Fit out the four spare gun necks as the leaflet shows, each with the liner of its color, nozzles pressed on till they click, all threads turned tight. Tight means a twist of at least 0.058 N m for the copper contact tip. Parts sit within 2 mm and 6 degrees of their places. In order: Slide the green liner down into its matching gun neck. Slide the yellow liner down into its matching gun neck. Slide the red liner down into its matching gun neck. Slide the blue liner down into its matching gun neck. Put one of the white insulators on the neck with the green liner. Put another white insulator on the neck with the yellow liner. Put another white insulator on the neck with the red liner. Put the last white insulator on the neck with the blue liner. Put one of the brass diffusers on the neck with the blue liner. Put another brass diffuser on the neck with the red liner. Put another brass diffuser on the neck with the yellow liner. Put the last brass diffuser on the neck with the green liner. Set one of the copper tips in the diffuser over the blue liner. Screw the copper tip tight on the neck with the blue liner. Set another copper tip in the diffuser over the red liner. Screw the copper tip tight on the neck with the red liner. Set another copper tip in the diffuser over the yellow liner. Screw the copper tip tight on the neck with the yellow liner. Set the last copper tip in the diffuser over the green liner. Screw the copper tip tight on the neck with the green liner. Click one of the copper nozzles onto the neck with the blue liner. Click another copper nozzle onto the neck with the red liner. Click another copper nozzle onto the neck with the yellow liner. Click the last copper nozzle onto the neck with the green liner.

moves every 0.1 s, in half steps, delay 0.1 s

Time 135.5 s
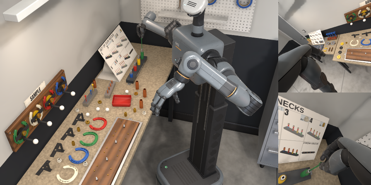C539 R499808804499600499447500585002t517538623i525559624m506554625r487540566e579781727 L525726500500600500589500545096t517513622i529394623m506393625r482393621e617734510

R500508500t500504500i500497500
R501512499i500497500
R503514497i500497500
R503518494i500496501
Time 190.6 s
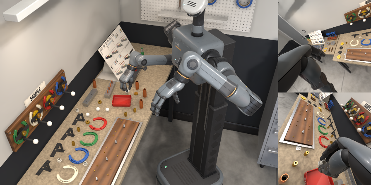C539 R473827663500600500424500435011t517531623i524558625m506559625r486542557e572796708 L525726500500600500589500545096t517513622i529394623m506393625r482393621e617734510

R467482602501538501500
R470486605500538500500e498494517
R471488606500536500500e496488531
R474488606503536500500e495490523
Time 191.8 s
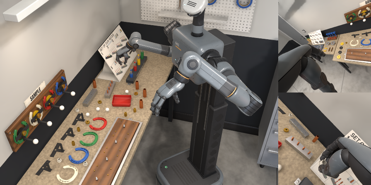C539 R464820732500600500401500513011t517531623i524558625m506559625r486542557e574793713 L525726500500600500589500545096t517513622i529394623m506393625r482393621e617734510

R561510582501524501500e553470510
R563512579501512499500e553462513
R559510572e543464512
R545508560e531474507
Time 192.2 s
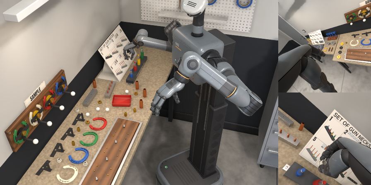C539 R477822750500600500405500531011t517531623i524558625m506559625r486542557e584786716 L525726500500600500589500545096t517513622i529394623m506393625r482393621e617734510

R526506534e517488502
Re506496500
hold
hold
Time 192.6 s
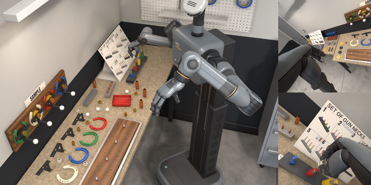C539 R483824759500600500405500531011t517531623i524558625m506559625r486542557e588783716 L525726500500600500589500545096t517513622i529394623m506393625r482393621e617734510

hold
hold
B496500500
B485500500
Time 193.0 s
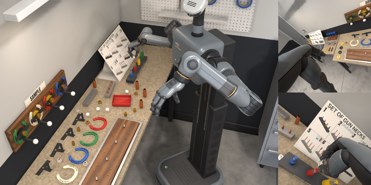C539 R483824758501600500405500531011t517531623i524558625m506559625r487542557e588783716 L525726500500600500589500545096t517513622i529394623m506393625r482393621e617734510

B471500500
B457500499
B448500498
B443500498
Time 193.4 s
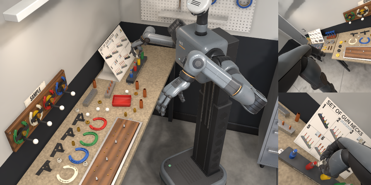C539 R492824762501600501405501531011t517531623i524558625m506559625r487542557e598783722 L533727504501600501589499545096t517513622i529394623m506393625r482393621e628734516

B444500498
B451500498
R493502496500500500500 B461500499
B475500499
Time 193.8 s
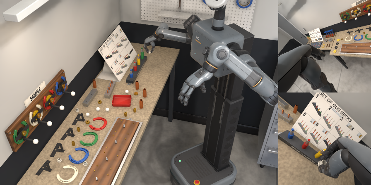C539 R516823775500600500405500531011t517531623i524558625m506559625r486542557e620783732 L558725516500600500589500545096t517513622i529394623m506393625r482393621e649734526

R493500496 B489500500
hold
hold
hold
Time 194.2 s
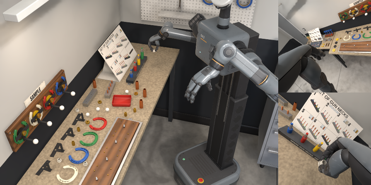C539 R522823778500600500405500532011t517531623i524558625m506559625r486542557e626783735 L563725519500600500589500545096t517513622i529394623m506393625r482393621e654734529

hold
hold
hold
hold
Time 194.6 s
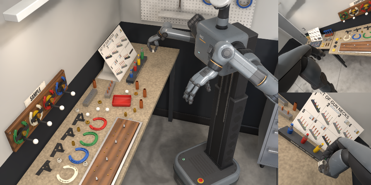C539 R521824777500600500405500531011t517531623i524558625m506559625r486542557e626783735 L562726519500600500589500545096t517513622i529394623m506393625r482393621e654734529

hold
hold
R484498521501504501500
R467494543503510506500
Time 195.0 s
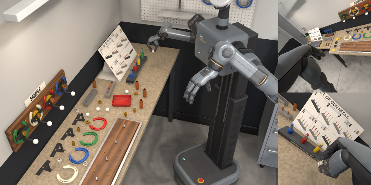C539 R521824777500600500405500531011t517531623i524558625m506559625r486542557e626783735 L562726519500600500589500545096t517513622i529394623m506393625r482393621e655734529

R449494562503512506500
R437494575504512504500
R433494577506510505500
R437496572506510505500
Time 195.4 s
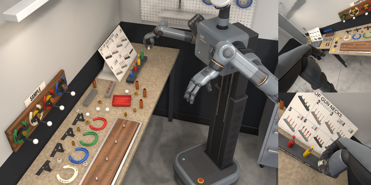C539 R511822790497600502408497539011t517531623i524558625m506559625r486542557e615785742 L562726519500600500589500545096t517513622i529394623m506393625r482393621e655734529

R452504559506512505500
R465514544506512505500
R481526524
R495530506
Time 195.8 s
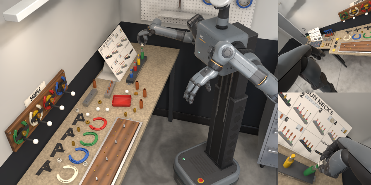C539 R499823803494600506412492546011t517531623i524558625m506559625r486542557e602786747 L562726519500600500589500545096t517513622i529394623m506393625r482393621e655734529

R500522500501502501500
hold
hold
hold
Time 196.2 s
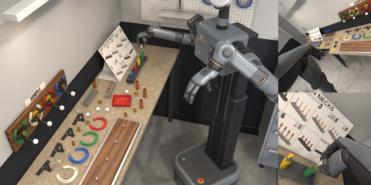C539 R498828804493600507412491547011t517531623i524558625m506559625r487542557e601787745 L562726519500600500589500545096t517513622i529394623m506393625r482393621e655734529

R503504500
R503508500
R503510500
R501508499
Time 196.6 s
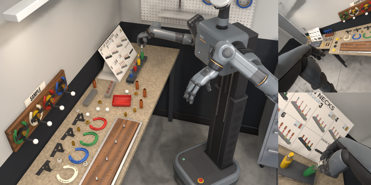C539 R499829804493600507412491547011t517531623i524558625m506559625r486542557e601788745 L562726519500600500589500545096t517513622i529394623m506393625r482393621e655734529

R500508500
R500508500
R500508500
R500508500
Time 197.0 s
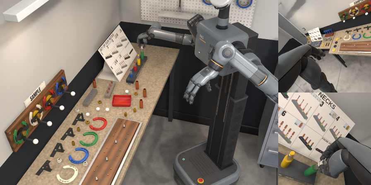C539 R499831804493600507412491547011t517531623i524558625m506559625r486542557e601788745 L562726519500600500589500545096t517513622i529394623m506393625r482393621e655734529

R500508500
R500506500
R500504500
hold
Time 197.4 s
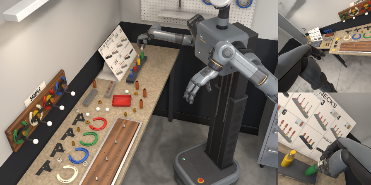C539 R499832804493600507412491547011t517531623i524558625m506559625r486542557e601788744 L562726519500600500589500545096t517513622i529394623m506393625r482393621e655734529

hold
hold
R501506501
R501514501
R500522500
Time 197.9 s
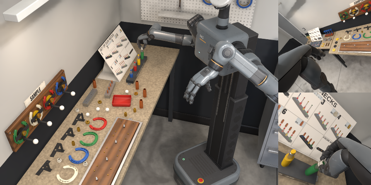C539 R499833804493600507412491547011t517531623i524558625m506559625r487542557e601788744 L562726519500600500589500545096t517513622i529394623m506393625r482393621e655734529

R500526500
R500524500
R500518500t501509498i499494498m500495498
R499510499t500503499i500498499m500498499
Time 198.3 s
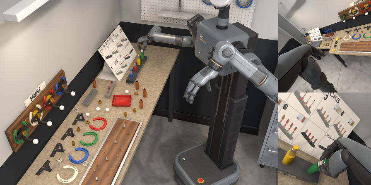C539 R499838804493600507412491547011t517531623i524558625m506559625r487542557e600789743 L562726519500600500589500545096t517513622i529394623m506393625r482393621e655734529

R499506499t500499500i500501500m500501500
Rt500499500i500501500m500502500
Rt500499500i500502500m500502500
Rt500498500i500502500m500503500
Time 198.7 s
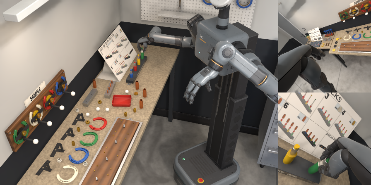C539 R499840804493600507412491547015t516529623i525560625m506561625r487542557e600790743 L562726519500600500589500545096t517513622i529394623m506393625r482393621e655734529

Rt500494500i501507500m500507500r500499501
Ri501508500m500507500r500499505
Rt501498500r500498506
R500496500i500502500r500499506
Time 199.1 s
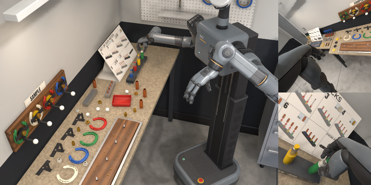C539 R499840804493600507412491547027t516524623i525567625m506568625r487541560e600790743 L562726519500600500589500545096t517513622i529394623m506393625r482393621e655734529

R501476499r500500505
R501456499r500500503
R498446496500496500500r500500502
R497448489500490500500
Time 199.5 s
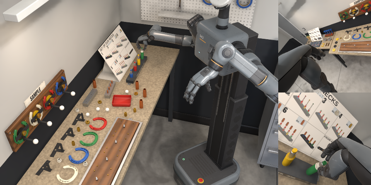C539 R499833804493600507412491547027t517525623i525568625m506569625r487540566e601789743 L562726519500600500589500545096t517513622i529394623m506393625r482393621e655734529

R493462464499484499500
R487480437497480497500
R482496416497478497500
R477506403499478499500
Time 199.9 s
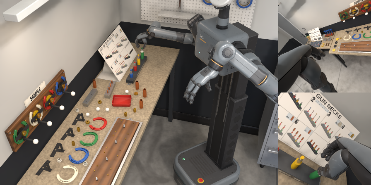C539 R497826794493600506407492535027t517525623i525568625m506569625r487540566e603787746 L562726519500600500589500545096t517513622i529394623m506393625r482393621e655734529

R477510398499478499500
R477510398497478497500
R478512399497478497500
R477512401499478499500
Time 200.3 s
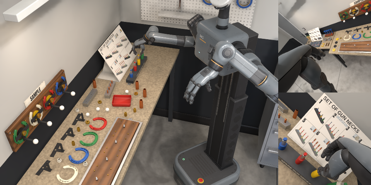C539 R491828771494600504402494519027t517525623i525568625m506569625r487540566e604789742 L562726519500600500589500545096t517513622i529394623m506393625r482393621e655734529

R475512399500478497500
R477512398498476496500
R477512398497476497500
R475512399497478497500
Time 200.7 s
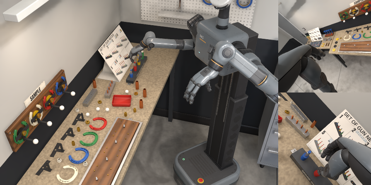C539 R486831749496600502400496502027t517525623i525568625m506569625r487540566e602791740 L562726519500600500589500545096t517513622i529394623m506393625r482393621e655734529

R477512401499478499500
R478512399499478499500
R477512398498478496500
R477512398498478496500
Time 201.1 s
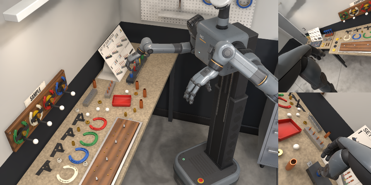C539 R481834726497600501401497485027t517525623i525568625m506569625r487540566e596794737 L562726519500600500589500545096t517513622i529394623m506393625r482393621e655734529

R477510401499478499500
R478510405499478499500
R480510415500478497500
R484508431500478497500
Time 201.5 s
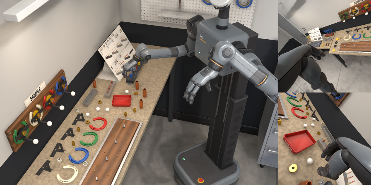C539 R476836705499600500405499469027t517525623i525568625m506569625r487540566e587797734 L562726519500600500589500545096t517513622i529394623m506393625r482393621e655734529

R492504461
R498502487499496499500
hold
hold
